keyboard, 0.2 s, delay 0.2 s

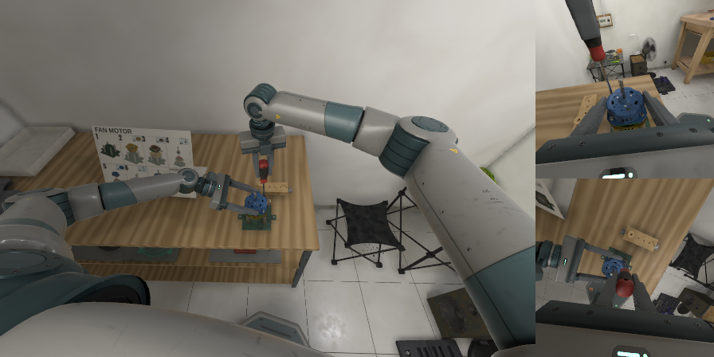R -14 533 463, 0 100 0, 97 0 23, 31. L -45 670 431, 88 47 -2, -2 0 -100, 83. Base. Head 16 51. Camera 1643, 0 78 63, 100 0 0

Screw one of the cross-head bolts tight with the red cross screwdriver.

R> d1 r1 e24 x31 L> x10
